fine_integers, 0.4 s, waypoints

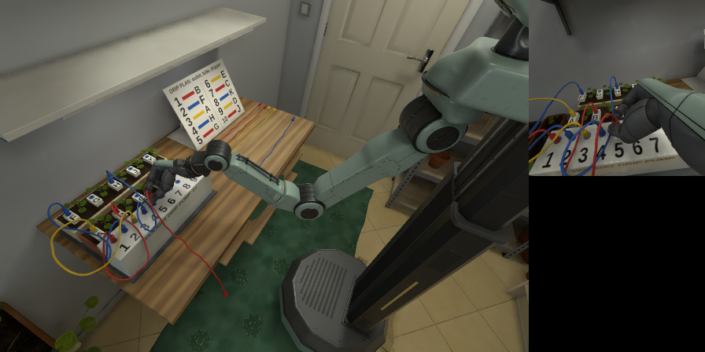R 719 365 973, 21 65 -73, 94 -34 -3, 0, tips 20 43 149, 22 70 150, 9 54 78, -14 51 69. Base. Camera 220 675 1613, 27 -64 -72, -88 -47 9
71947,36521,97317,-21082,-14581,-8114,0,2015,4285,14852,2189,6985,14999,850,5379,7771,-1354,5074,6921,0,0,0

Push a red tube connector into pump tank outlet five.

71921,36508,96917,-21113,-14563,-8092,0,2130,4885,14680,2255,6492,14886,848,5381,7701,-1355,5120,6885,17,0,-2
